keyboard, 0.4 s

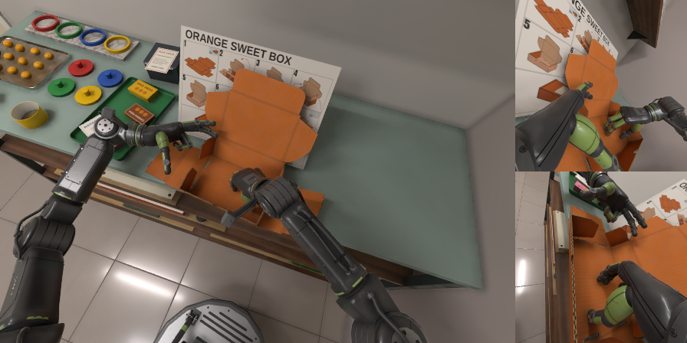R 2 632 249, 1 100 -2, -52 2 85, 58, tips 15 10 124, 24 81 126, 6 85 125, -10 40 66, -21 39 60. L -136 551 336, 73 19 -65, -67 7 -74, 96, tips 17 31 114, 27 -143 97, 4 -129 119, -10 -37 59, -21 -38 54. Base. Camera 1510, 6 89 46, 100 -6 0

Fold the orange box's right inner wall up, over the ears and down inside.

R> index -1 1 0 middle 0 -2 0 L> d1 f24 l2
